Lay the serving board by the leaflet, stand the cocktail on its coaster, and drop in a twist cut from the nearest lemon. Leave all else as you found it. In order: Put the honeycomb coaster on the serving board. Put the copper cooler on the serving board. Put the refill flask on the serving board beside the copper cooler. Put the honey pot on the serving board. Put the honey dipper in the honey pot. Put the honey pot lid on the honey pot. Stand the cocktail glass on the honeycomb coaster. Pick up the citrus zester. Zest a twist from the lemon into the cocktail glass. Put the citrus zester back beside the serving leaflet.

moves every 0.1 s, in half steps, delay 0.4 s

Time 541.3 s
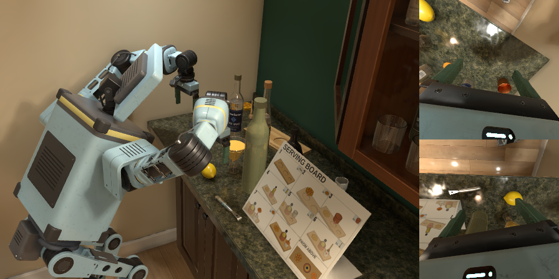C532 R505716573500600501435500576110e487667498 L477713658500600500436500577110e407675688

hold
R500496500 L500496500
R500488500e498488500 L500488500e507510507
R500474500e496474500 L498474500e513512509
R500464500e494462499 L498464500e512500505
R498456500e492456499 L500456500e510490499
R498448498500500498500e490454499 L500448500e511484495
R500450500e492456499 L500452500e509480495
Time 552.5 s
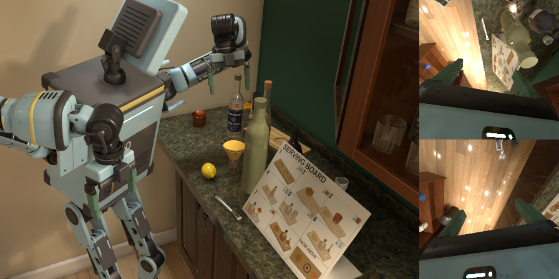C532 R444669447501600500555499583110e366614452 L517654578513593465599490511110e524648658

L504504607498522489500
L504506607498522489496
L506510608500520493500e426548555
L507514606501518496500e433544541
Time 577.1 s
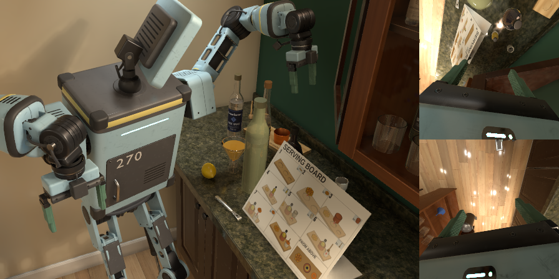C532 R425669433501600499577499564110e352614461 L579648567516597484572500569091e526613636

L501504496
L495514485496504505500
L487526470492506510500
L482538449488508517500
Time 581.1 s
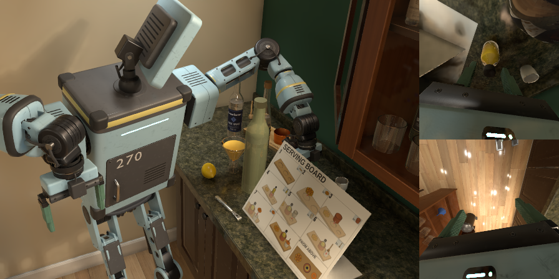C532 R425669433501600499576500564110e352614460 L593737565514597482578500563055e552639628

L500500500500500500460
hold
hold
L499498502
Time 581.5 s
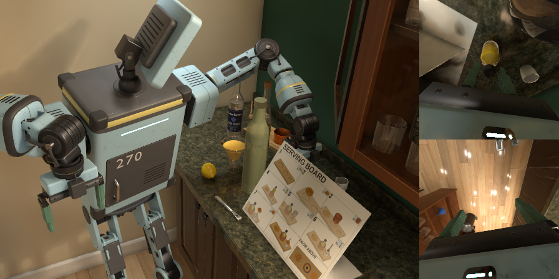C532 R425669433501600499576500564110e352614460 L593737565515597482578500563026e552639628

L501482503500498500500
L502466505500494500500
L507460515500486500500e482466504
L510462525500476500500e480464503
L516460531501468498500
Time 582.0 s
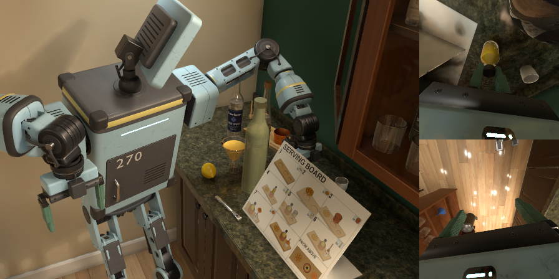C532 R425669433501600499576500564110e352614460 L593736565514597482578500563025e552638628

L518460538500464500500
L523460544500464500500
L524460551500466500500
L527458563500466500500
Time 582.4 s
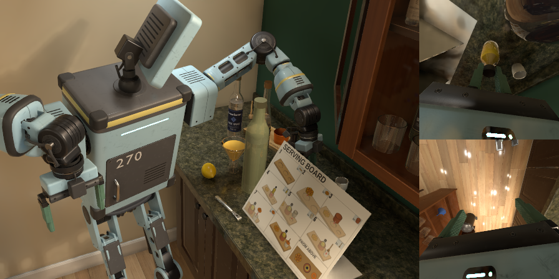C532 R425669433501600499576500564110e352614460 L596728570518597485566499575025e548631629

L528458578500468500500e467476520
L527464590500480500500e466484530
L525472598
L523480604500504500500
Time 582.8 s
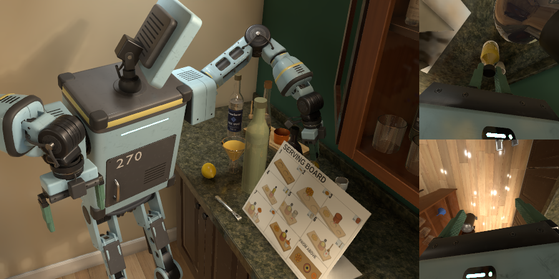C532 R425669433501600499576500564110e352614460 L601719581521597490544500590025e542626633

L518490606500514500500
L512494604501520498500
L503496605502522501500
L493500604502518501500
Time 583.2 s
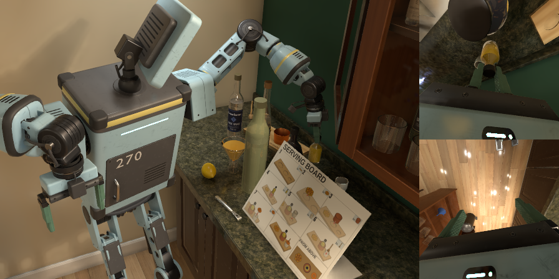C532 R425669433501600499576500564110e352614460 L607713602521597491537500593025e535626642

L487504603500512500500
L474504603e460500528
L462504601502496501500
L449506595503486499500
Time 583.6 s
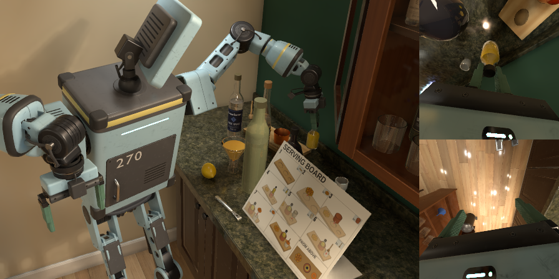C532 R425669434501600499576500564110e352614460 L608712625520597488550500587025e528631652

L441508587500478500500
L438508580500474500500
L442506568500474500500
L453504553502478501500
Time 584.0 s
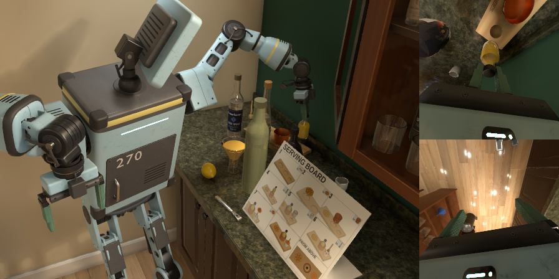C532 R425669434501600499576500564110e352613461 L600714647521597489548500588025e518630658

L468502537502484501500e477486498
L484500520500492500500e491492497
hold
L500498500
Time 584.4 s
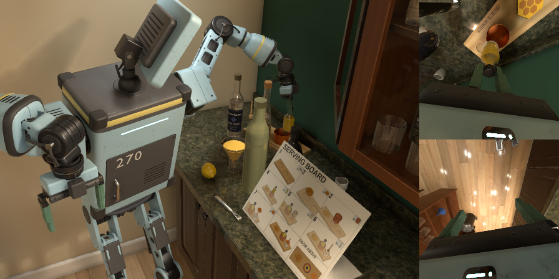C532 R425669434501600499576500564110e352613461 L588715662523597493531500595025e506627661

hold
L500502500
L500516500499500502500
L499532502501500503500
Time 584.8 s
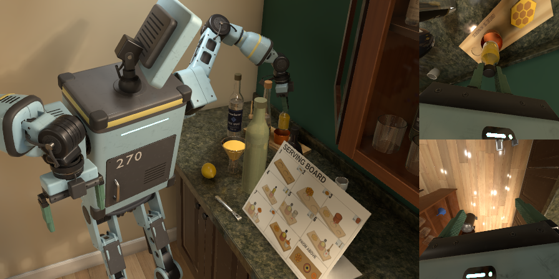C532 R425669434501600499576500564110e352614461 L585715665523597494527500596025e505626661

L499544502
L498550499
L500550500
L500544500
L500532500
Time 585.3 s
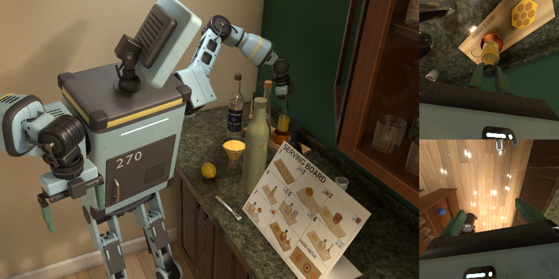C532 R425669433501600499576500564110e352614460 L585720665522597495527499596025e507629661

L498524499
L500518500
L500514500
hold
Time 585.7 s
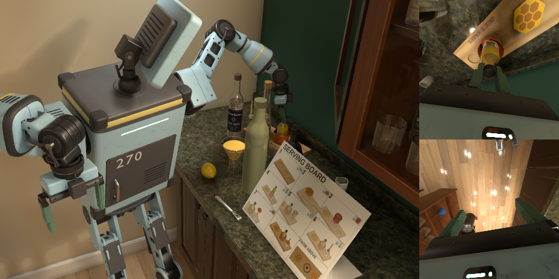C532 R425669434501600499576500564110e352614460 L585731665522597494527499596025e511633663

hold
L500504500
hold
L500506500499500502518
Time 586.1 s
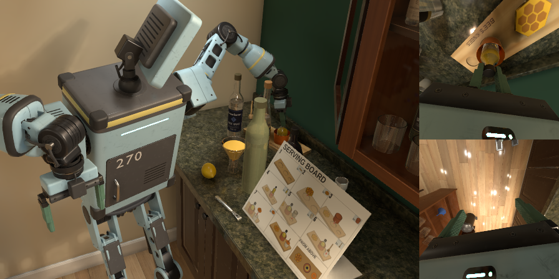C532 R425669433501600499576500564110e352614460 L585734665522597494527499596025e512634663

hold
hold
hold
L498496499
L496476501
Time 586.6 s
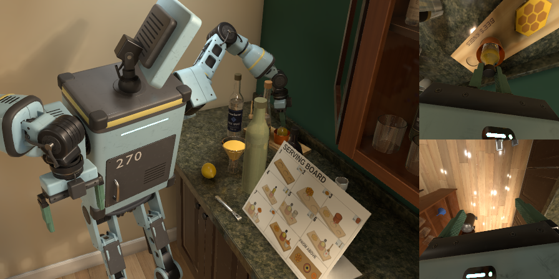C532 R425669433501600499576500564110e352614460 L585735665521598494527500596040e512635663

L496458501502500501500
L507454498510500501500
L524458494518500502500e528458463
L544462484528500506500
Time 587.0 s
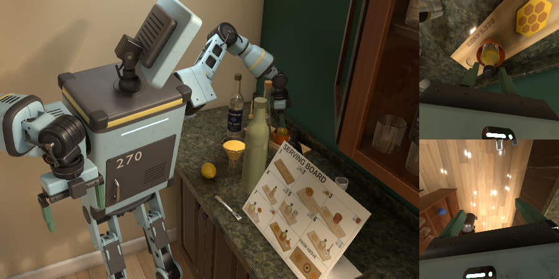C532 R425669433501600499576500564110e352614460 L585733665521598494527500596043e511634663

L559466477533500508500
L566472468535502508500
L566478464536504506500
L563484461537506503500
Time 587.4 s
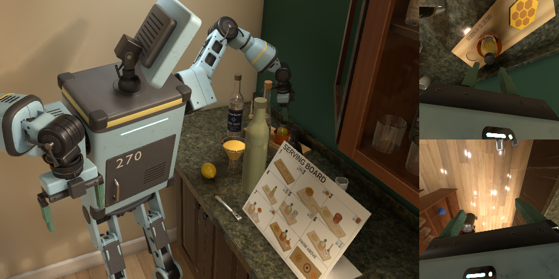C532 R425669434501600499576500564110e352614461 L590723664519598507527488595043e516625655

L555490458537508498500
L544502454534512493500
L534510453532516488500e546490425
L526514452528522487500
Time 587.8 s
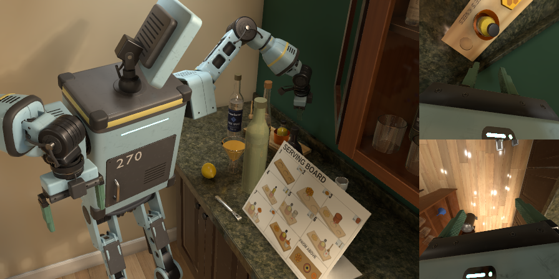C532 R425669434501600499576500564110e352614461 L604718656515593533531464588043e533622640

L520514450521528488500
L517512451516532491500
L517508453511534493503
L517504457507536498500
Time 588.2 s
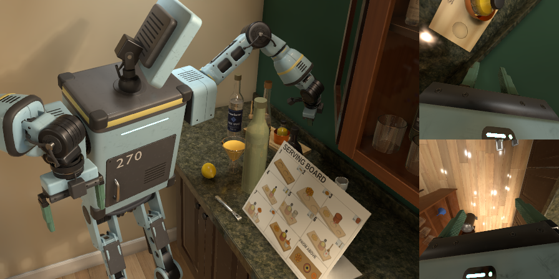C532 R425669433501600499576500564110e352613461 L612719646526581552538442572043e543621625

L515504463508538503503
L513506471508536507500
L513506475507536509503e501498492
L512506479507536511500
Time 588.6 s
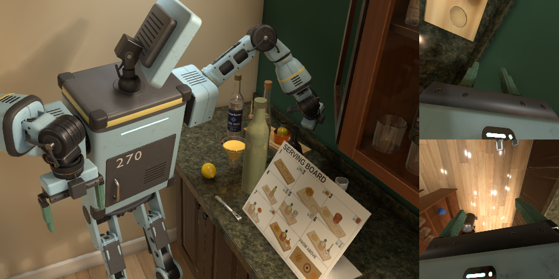C532 R425669433501600499576500564110e352613461 L616722636543575550551434555046e545620618

L509510482507534511503
L509510486506534513500
L508512490508534513503
L507512492510534514500
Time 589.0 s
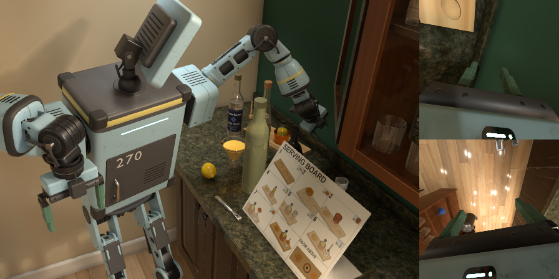C532 R425669433501600499576500564110e352614460 L618723630550576541568436535052e546619617

L507514492510532514500
L508516490508532513500
L507518492507534515505
L507518492507534515500e510510489
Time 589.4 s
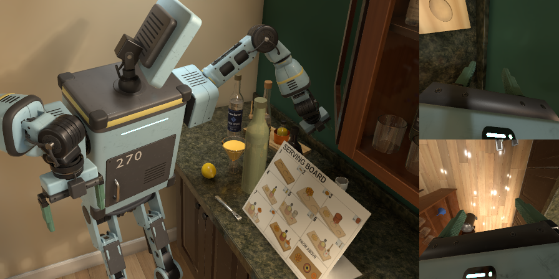C532 R425669434501600499576500564110e352614461 L620726627552579532581442512058e546620616

L508518490508534513503e507512505
L508522488508534513500e507518517
L513522488507534511503e508522524
L517528483507536511500e511528523
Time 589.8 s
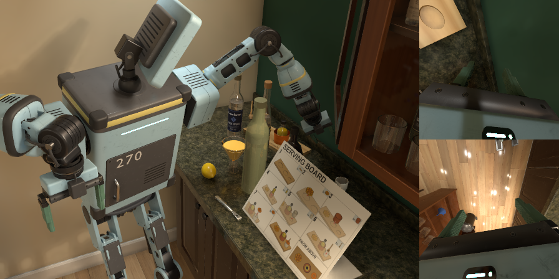C532 R425669433501600499576500564110e352614461 L622729626551583524586451487063e548621612

L522532474507536511503e513536528
L532540458507536509500e519552530
L542538443506536506503e524560523
L541536434508536503500
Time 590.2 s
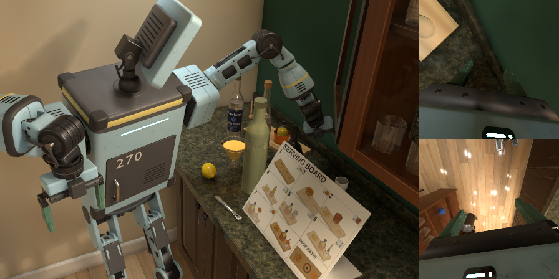C532 R425669434501600499576500564110e352614461 L624734622549586515583460462069e550626617

L540524429510536495503
L530512432511536493500
L519504441511534493500
L514498450513534492500
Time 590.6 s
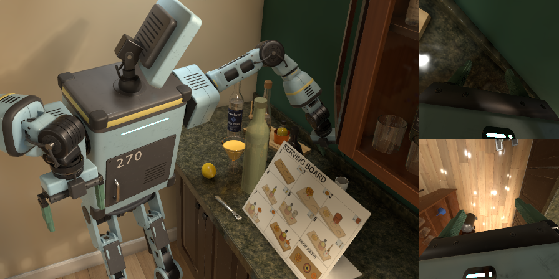C532 R425669434501600499576500564110e352614461 L633743611547588507571466439075e555638621

L508498454515534495500
L503496455517534495500
L500496458516534497503
L493496459517534500500
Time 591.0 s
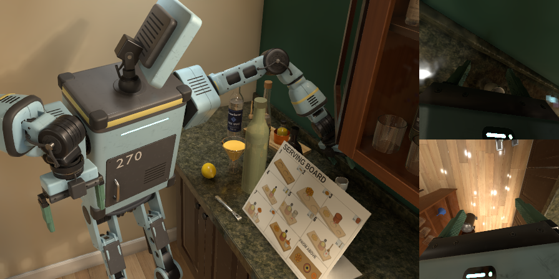C532 R425669433501600499576500564110e352614461 L637744598553585502551470419078e559641615

L485500465518532502500e499484466
L478502467517532506500e499482461
L473504469516530508500
L468504476517526512500
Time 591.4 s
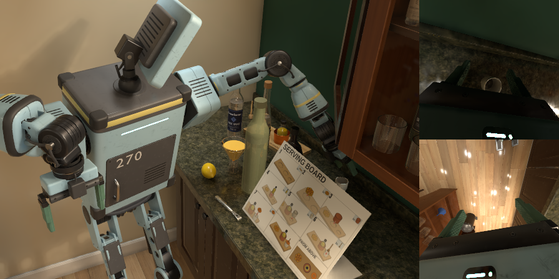C532 R425669433501600499576500564110e352614461 L637744588554584498528480406081e560640608

L466508484514522514500
L469508487510518514500
L474508491508514513500
L485504495
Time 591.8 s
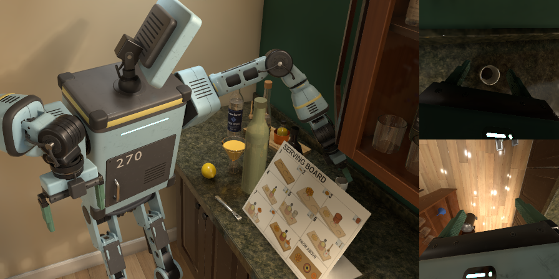C532 R425669433501600499576500564110e352614461 L632744582549587498507494400081e559637602

hold
hold
L500500500500500500500
hold
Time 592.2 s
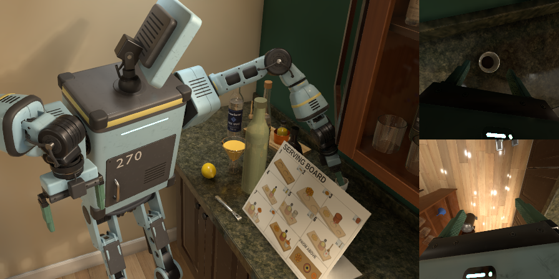C532 R425669434501600499576500564110e352614461 L626746580541591498496500400081e559638606

hold
hold
L499500502
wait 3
L510514501
L521528501
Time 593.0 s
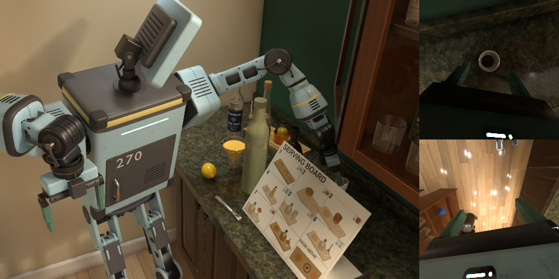C532 R425669433501600499576500564110e352614461 L626746580541591498496500400081e559638606

L523536502
L521536501501500498500
L515532501
L509522499
L506512500
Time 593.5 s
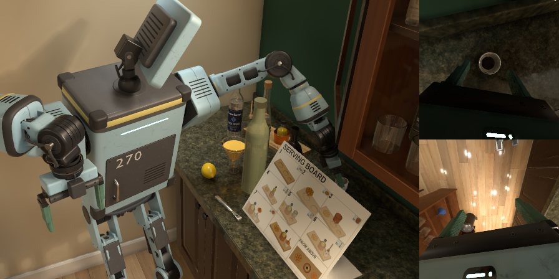C532 R425669433501600499576500564110e352614460 L629749580541591498496500400081e561643606

L502504501
hold
L500500500500500500460
L500500500500500500460
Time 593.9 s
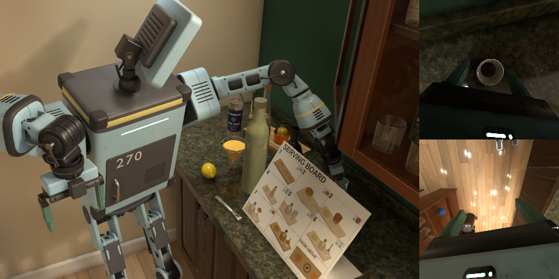C532 R425669433501600499576500564110e352614461 L632756580542591499496500400081e563648604

L500500500500500500460
L500500500500500500460
L500500500500500500460
L500500500500500500490
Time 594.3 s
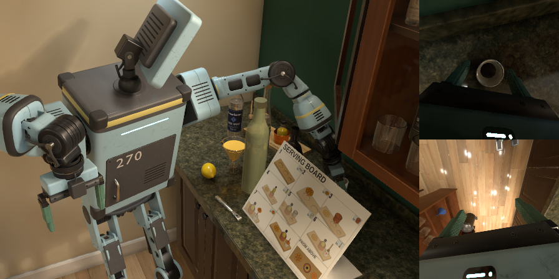C532 R425669433501600499576500564110e352614461 L632756580542591499496500400071e563648604

L500498500500500500490
L499484502500498500490
L499472508500494500500
L498476525500484500500e492476506
L496488541500474500500e494480498
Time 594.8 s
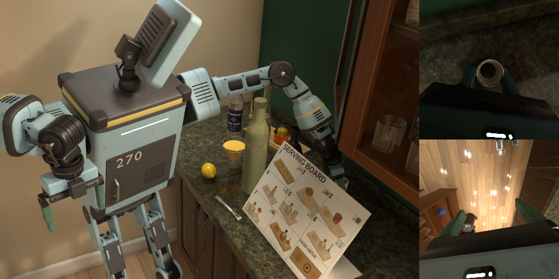C532 R425669433501600499576500564110e352614460 L632756580542591499496500400049e563648604

L495494549500468500500e495482496
L496494554500466500500e498488499
L494498557500464500500e498490499
L493500557500464500500e500494500
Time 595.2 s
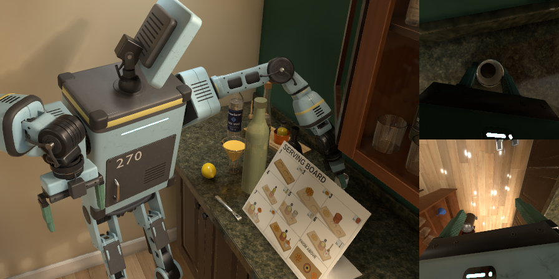C532 R425669433501600499576500564110e352614460 L632751584542591502505500400049e562644606

L491500556500464500500e499496502
L491500556500464500500e501498504
L489500555500464500500e501500504
L489500554502464501500
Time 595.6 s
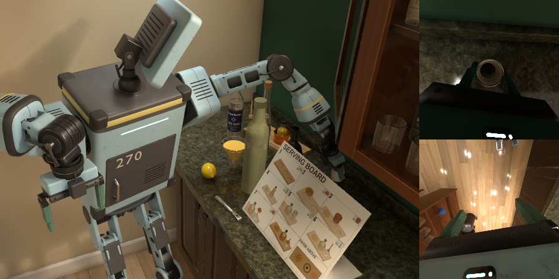C532 R425669434501600499576500564110e352613461 L631751596540591513531500405049e561642606

L488496551502464501500
L484498552500464500500
L481496548500464500500
L479494548500464500500e495494507
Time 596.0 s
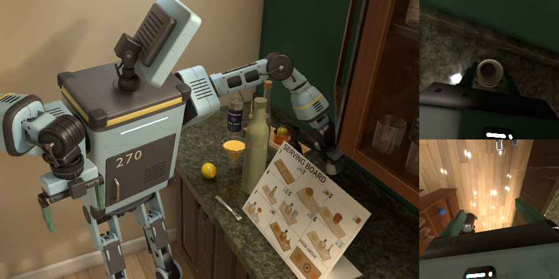C532 R425669433501600499576500564110e352613461 L628751608535591523555500417049e561642607

L476492543500464500500e498494499
L473492539500464500500
L471492539500464500500
L472490537500464500500
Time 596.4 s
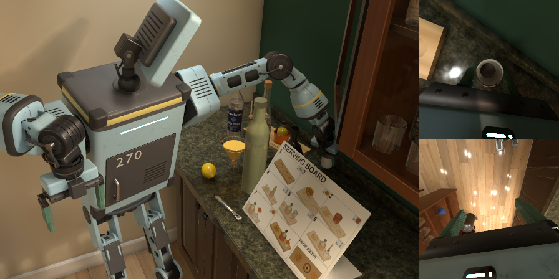C532 R425669433501600499576500564110e352613461 L625750619527591532576500435049e560641609

L468494537501464503500
L466496535500464500500e495492507
L466496530500464500500e499496504
L466494530500464500500e498496506
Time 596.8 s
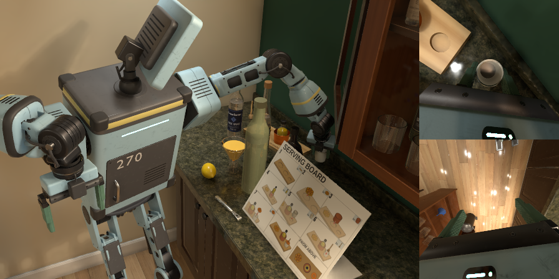C532 R425669433501600499576500564110e352614460 L619748628518591538591500458049e559640611

L466498530499464502500e498498506
L469494527500464500500e499500510
L469498527502464501500e498502512
L469500527500464500500e498502512
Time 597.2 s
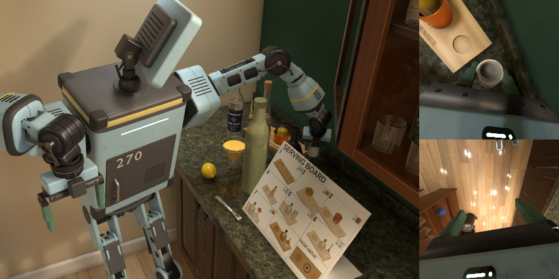C532 R425669433501600499576500564110e352614460 L612747635507591542599500485049e558638612

L474494525500464500500e493496513
L470500525499464502500e496502511
L472500524499466502500
L478498520500470500500
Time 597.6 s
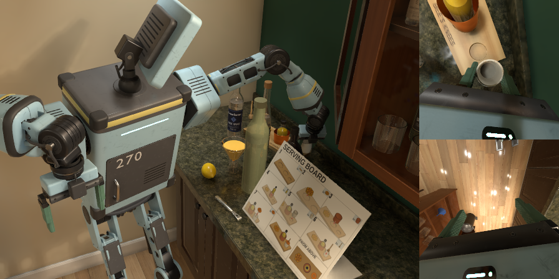C532 R425669434501600499576500564110e352613461 L605746642495591542599500512049e557638615

L483496517500476500500
L487498512500484500500
L494500506500492500500
hold
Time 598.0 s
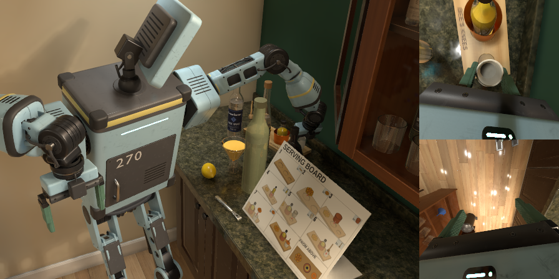C532 R425669433501600499576500564110e352613461 L599746647484591539593500538049e557639618

hold
L499510502
L500518506
L500520506
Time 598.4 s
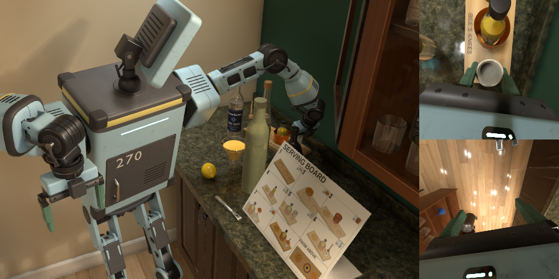C532 R425669434501600499576500564110e352613461 L597746649480591537588500548049e556639619

L501516504502500501500
L499514502
L501512498500500500500
L501510498
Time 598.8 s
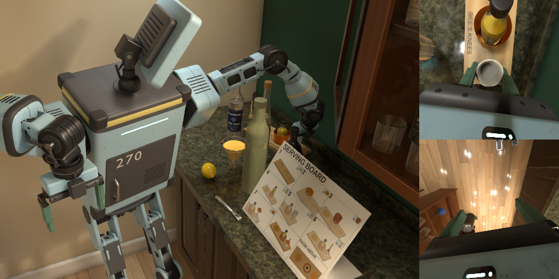C532 R425669433501600499576500564110e352613460 L597748650480591537588500547049e557642620

L500510500
L500510500
L500508500
hold
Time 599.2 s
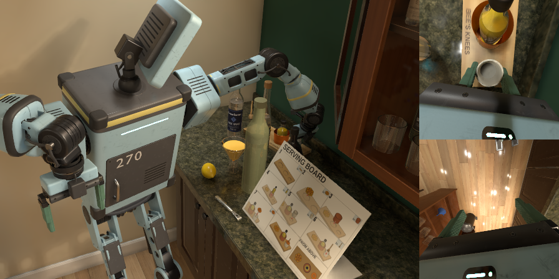C532 R425669433501600499576500564110e352613461 L597751650479590537588500548049e558644620

hold
L500504500500500500518
hold
hold
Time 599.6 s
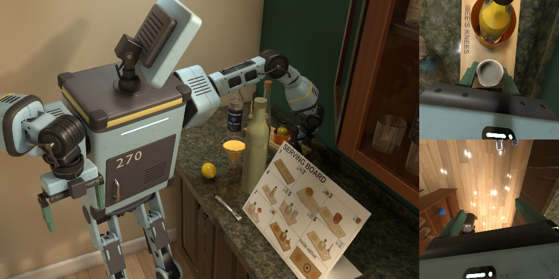C532 R425669433501600499576500564110e352613461 L597753650479590537588500547049e558645621

hold
L501488498e501492492
L505468493e496476488
L505446493501498498500e488460492
